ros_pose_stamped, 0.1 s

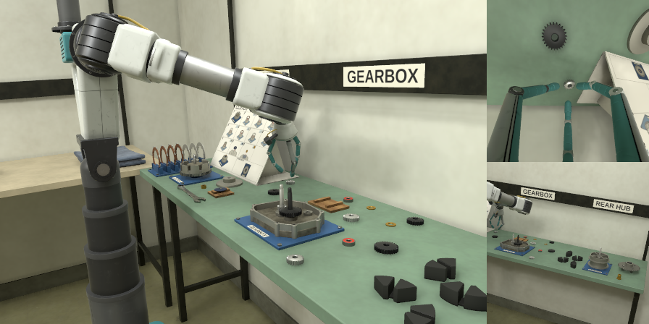R 631 33 63, 27 30 -91, 18 92 35, 41, tips 0 -27 200, 23 14 200, -23 14 200. Base. Camera -119 -1145 416, 43 88 -22, 89 -45 -6
pose: {position: {x: 0.6310, y: 0.0334, z: 0.0627}, orientation: {x: 0.116, y: 0.971, z: 0.168, w: 0.121}}
gripper: {position: 0.0409}
thumb: {thumb_x: 0.0000, thumb_y: -0.0269, thumb_z: 0.1996}
index: {index_x: 0.0233, index_y: 0.0136, index_z: 0.1995}
middle: {middle_x: -0.0229, middle_y: 0.0137, middle_z: 0.1996}
base: {forward: 0.0000, left: 0.0000, turn_left: 0.000}

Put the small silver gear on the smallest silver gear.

pose: {position: {x: 0.6428, y: 0.0451, z: 0.0474}, orientation: {x: 0.119, y: 0.987, z: 0.089, w: 0.057}}
gripper: {position: 0.0413}
thumb: {thumb_x: 0.0000, thumb_y: -0.0277, thumb_z: 0.2000}
index: {index_x: 0.0235, index_y: 0.0138, index_z: 0.1996}
middle: {middle_x: -0.0232, middle_y: 0.0139, middle_z: 0.1997}
base: {forward: 0.0000, left: -0.0001, turn_left: 0.000}
